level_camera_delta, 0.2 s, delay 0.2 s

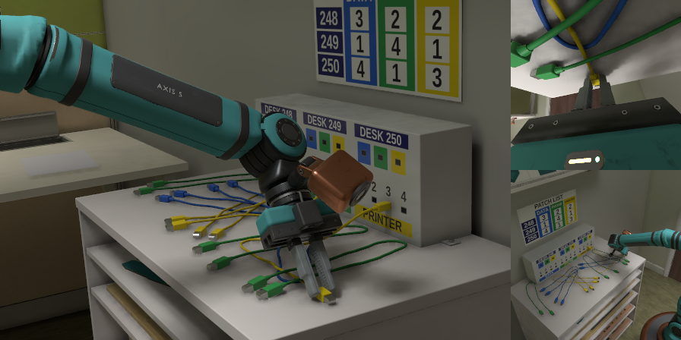R 67 417 1011, 25 80 -54, 91 0 42, 14. Camera 436, -1 24 97, 100 6 0

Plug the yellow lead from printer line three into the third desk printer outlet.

R500482505500499500486
